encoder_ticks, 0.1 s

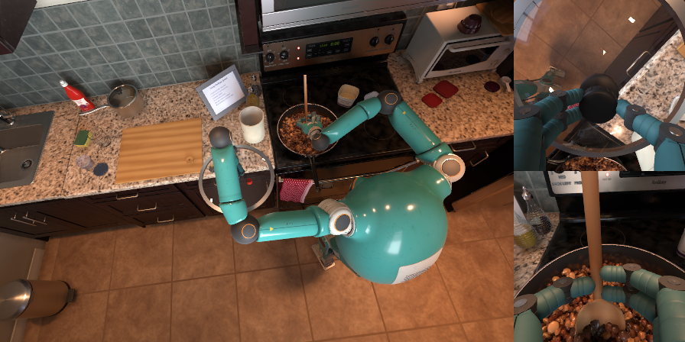R joints 127 20 -91 96 -131 100 26, 560 73 128, 87 -22 -45, -24 -97 1, 4, tips 0 -13 130, 12 9 131, -12 9 131. L joints 154 108 -108 90 -72 116 35, 378 499 243, -1 -1 -100, 93 37 -1, 33, tips 0 26 145, 12 -24 146, -12 -24 146. Torso joints 437. Base. Camera -85 507 1124, 43 -9 -90, -37 -93 -8
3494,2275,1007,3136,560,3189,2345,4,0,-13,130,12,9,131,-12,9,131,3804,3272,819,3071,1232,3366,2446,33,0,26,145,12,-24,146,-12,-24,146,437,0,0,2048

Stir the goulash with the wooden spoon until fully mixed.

3548,2161,1030,2980,618,3198,2310,0,0,4,117,12,-6,121,-12,-6,121,3803,3269,818,3068,1234,3366,2446,18,0,-5,131,12,0,136,-12,0,137,438,0,0,2048
